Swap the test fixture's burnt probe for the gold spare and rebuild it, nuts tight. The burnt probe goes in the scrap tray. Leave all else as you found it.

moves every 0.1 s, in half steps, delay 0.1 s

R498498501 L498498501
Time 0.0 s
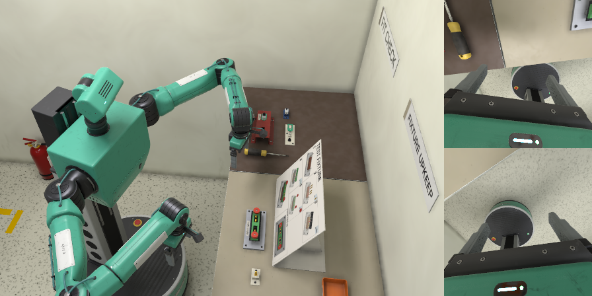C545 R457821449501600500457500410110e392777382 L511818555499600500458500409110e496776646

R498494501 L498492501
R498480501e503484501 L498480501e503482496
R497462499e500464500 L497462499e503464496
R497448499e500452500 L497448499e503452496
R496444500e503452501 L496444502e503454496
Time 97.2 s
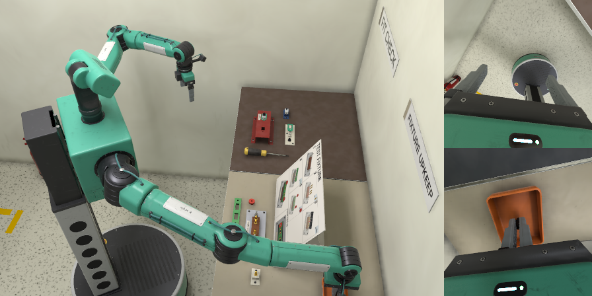C545 R590849421500600500401500513008e498778428 L455801640500600499539500408110e376759690

hold
hold
R496486500
R496466500
R493448499
R488434499
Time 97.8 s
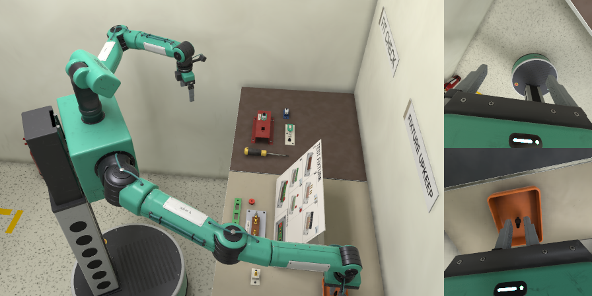C545 R590846421500600500401500513021e497776426 L455801640500600499539500408110e376759690

R472436487
R449446476
R425462463
R408472460
R397480469
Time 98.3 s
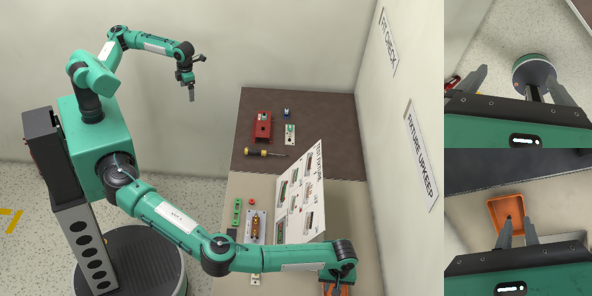C545 R578833415501600500401501513021e482769406 L455801640500600499539500408110e376759690

R392484487
R391490503
R391494517
R392496529
R395496541
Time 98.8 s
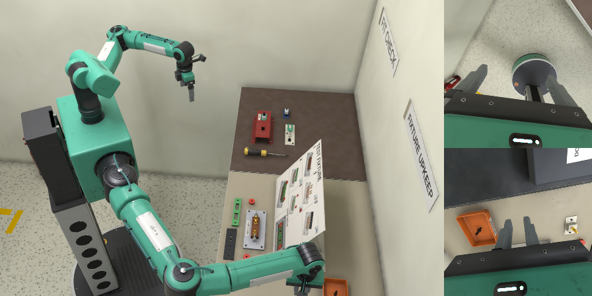C545 R551830415501600500401501513021e459766388 L455801640500600499539500408110e377759690

R401498553
R409500565
R423504576
R436506585
R451516579
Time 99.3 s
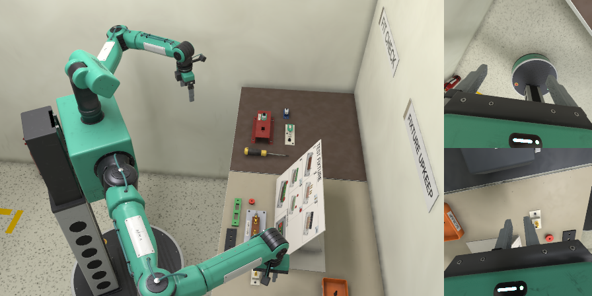C545 R529831430501600500401501513021e448765383 L455801640500600499539500408110e377759690

R465526561
R478536537
R488540517
R495532504
hold
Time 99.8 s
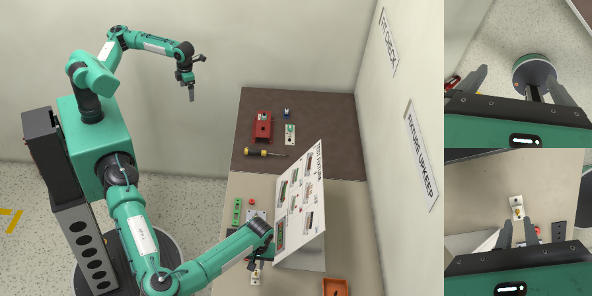C545 R522839441500600500401500513021e451765384 L455801640500600499539500408110e377759690

hold
hold
R497498499
R499506498
R499520498
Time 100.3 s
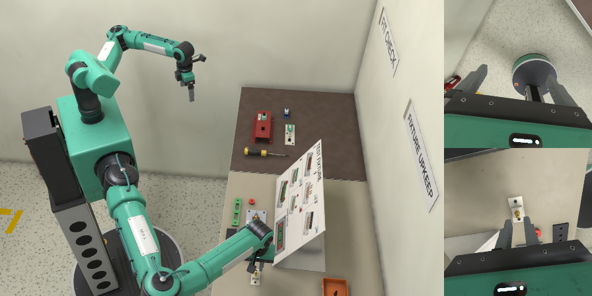C545 R522841441500600500401500513021e451765384 L455801640500600499539500408110e377759690

R499528498
R497530499
R497526499
R498518501
R498510501
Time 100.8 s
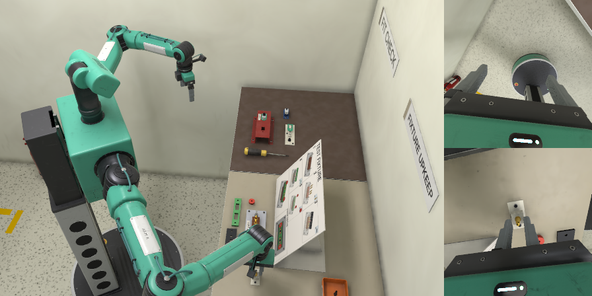C545 R523848441500600500401500513021e453766385 L455801640500600499539500408110e377759690

hold
hold
R498498501500500500479
hold
hold
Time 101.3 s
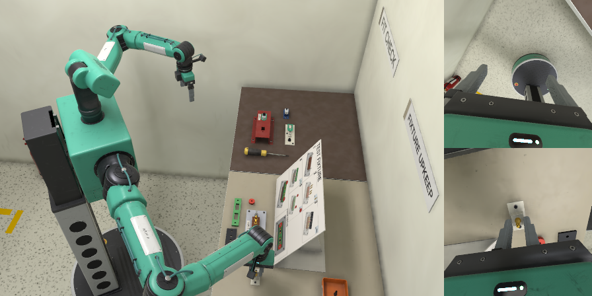C545 R523849441500600500401500513007e453766385 L455801640500600499539500408110e377759690

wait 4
R497498499
hold
hold
R497498499
hold
hold
R499486498
R499472498
R497458499
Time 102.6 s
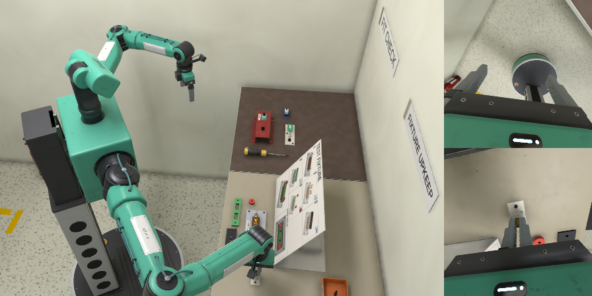C545 R523846441500600500401500513006e452766385 L455801640500600499539500408110e377759690

R497454504
R500458522
R502464546
R502470574
R502476592e561510531
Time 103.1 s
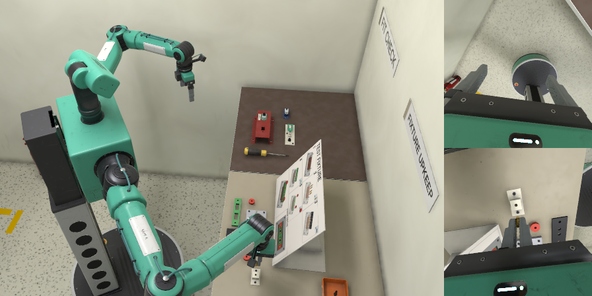C545 R523837449500600500401500513006e456767386 L455801640500600499539500408110e377759690

R502480603e572508539
R503482605e576506548
R501486606
R501488604
R501494590
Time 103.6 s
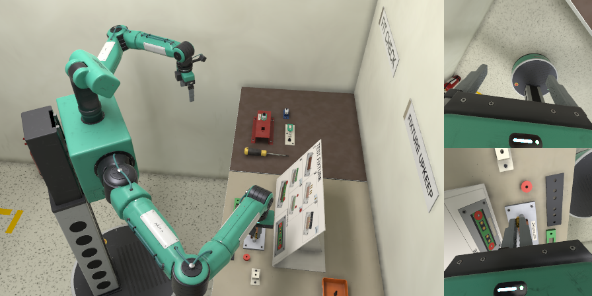C545 R524833476500600500401500513006e474769398 L455801640500600499539500408110e377759690

R501502572
R499516545
R500528522
R498534505
R498534501
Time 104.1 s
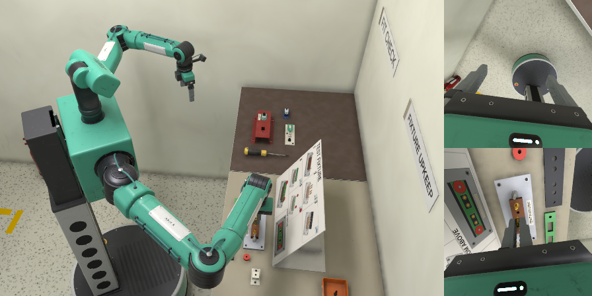C545 R525838487500600500401500513006e481771405 L455801640500600499539500408110e377759690

R499522498
hold
R497498499
hold
hold
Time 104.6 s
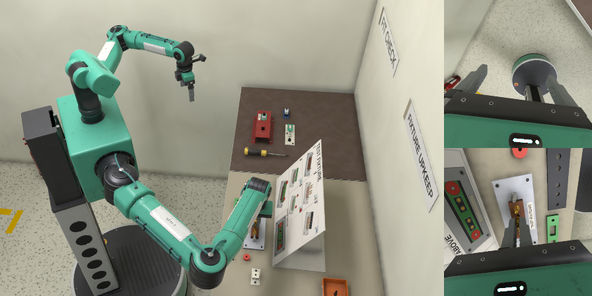C545 R525841487500600500401500513006e481772405 L455801640500600499539500408110e377759690

R498502501
R498508501
R497510499
R497510499
R497508499
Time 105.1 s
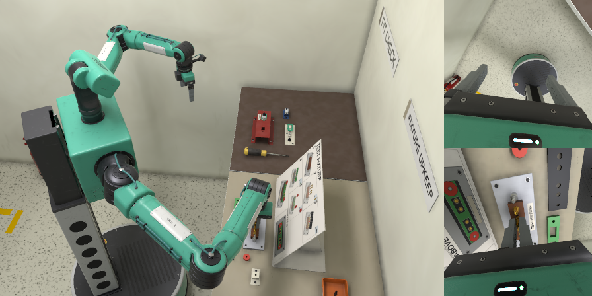C545 R525843487500600500401500513006e481773406 L455801640500600499539500408110e377759690

R497508499
R497510499
R497514499
R497512499498500501500
R497510499
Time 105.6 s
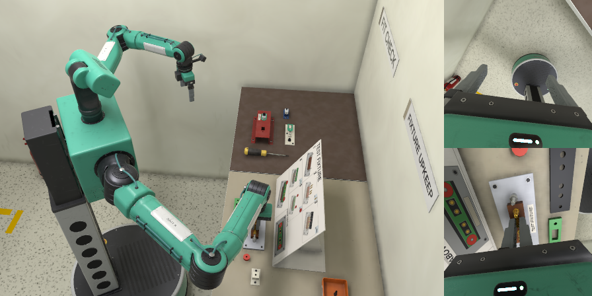C545 R525846487500600500401500513006e482774406 L455801640500600499539500408110e377759690

R497510499
R497508499
R497498499
hold
hold
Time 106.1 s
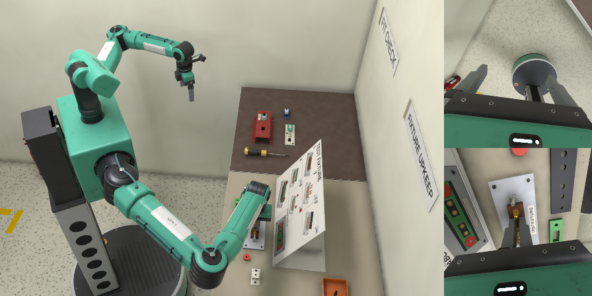C545 R525847488500600500401500513006e482774406 L455801640500600499539500408110e377759690

hold
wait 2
R497498499500500500515
R497496499
R497478499
R497462499
